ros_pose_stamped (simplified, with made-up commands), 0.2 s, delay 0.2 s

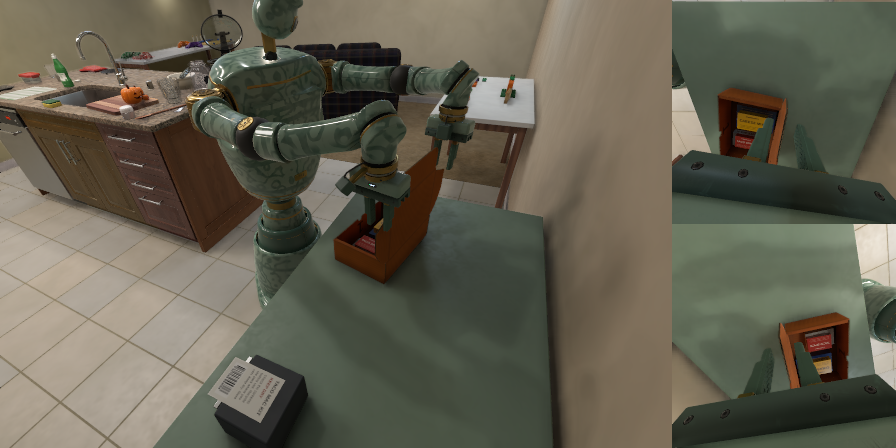R 660 -209 231, -1 8 -100, -100 -9 0, 30. L 634 117 231, 1 -9 -100, 100 7 0, 30. Base. Camera 974 -658 638, -56 57 -60, 73 68 -5
right_pose: {position: {x: 0.6596, y: -0.2091, z: 0.2313}, orientation: {x: -0.736, y: 0.676, z: 0.030, w: 0.024}}
right_gripper: {position: 0.0296}
left_pose: {position: {x: 0.6339, y: 0.1175, z: 0.2311}, orientation: {x: 0.681, y: 0.731, z: -0.028, w: 0.032}}
left_gripper: {position: 0.0302}
base: {forward: 0.0000, left: 0.0000, turn_left: 0.000}

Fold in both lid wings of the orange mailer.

right_pose: {position: {x: 0.6596, y: -0.2081, z: 0.2044}, orientation: {x: -0.736, y: 0.676, z: 0.033, w: 0.024}}
right_gripper: {position: 0.0000}
left_pose: {position: {x: 0.6334, y: 0.1171, z: 0.2044}, orientation: {x: 0.681, y: 0.731, z: -0.029, w: 0.032}}
left_gripper: {position: 0.0002}
